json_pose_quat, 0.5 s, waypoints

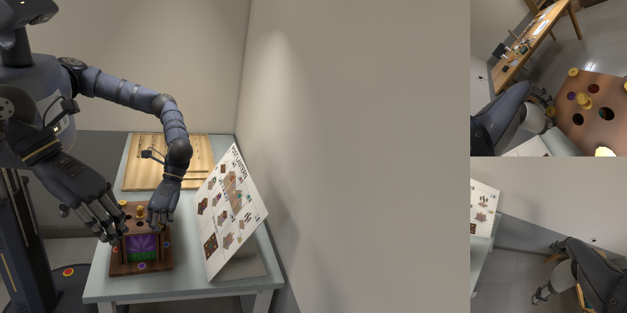R 399 -421 417, 0 0 -100, 97 -26 0, 96, tips 15 -12 123, 21 106 124, 4 106 125, -13 107 122, -28 104 102. L 454 -151 170, 0 0 -100, 27 96 -1, 19, tips 15 -28 124, 24 -61 125, 6 -63 125, -10 -40 66, -21 -39 59. Base. Camera 615 -836 817, 5 87 -50, 99 1 11
{"right": {"position": [0.399, -0.421, 0.417], "rotation": [0.000, -0.793, -0.609, -0.002], "gripper": 0.096, "thumb": [0.015, -0.012, 0.123], "index": [0.021, 0.106, 0.124], "middle": [0.004, 0.106, 0.125], "ring": [-0.013, 0.107, 0.122], "little": [-0.028, 0.104, 0.102]}, "left": {"position": [0.454, -0.151, 0.170], "rotation": [0.001, -0.136, -0.991, 0.002], "gripper": 0.019, "thumb": [0.015, -0.028, 0.124], "index": [0.024, -0.061, 0.125], "middle": [0.006, -0.063, 0.125], "ring": [-0.010, -0.040, 0.066], "little": [-0.021, -0.039, 0.059]}, "base": [0.000, 0.000, 0.000]}

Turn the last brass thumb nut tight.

{"right": {"position": [0.399, -0.421, 0.418], "rotation": [0.000, -0.789, -0.614, 0.003]}, "left": {"position": [0.455, -0.150, 0.170], "rotation": [0.001, -0.263, -0.965, -0.002], "gripper": 0.001, "thumb": [0.017, -0.051, 0.117], "index": [0.022, -0.049, 0.121], "middle": [0.006, -0.051, 0.120], "ring": [-0.010, -0.040, 0.061], "little": [-0.020, -0.039, 0.055]}}
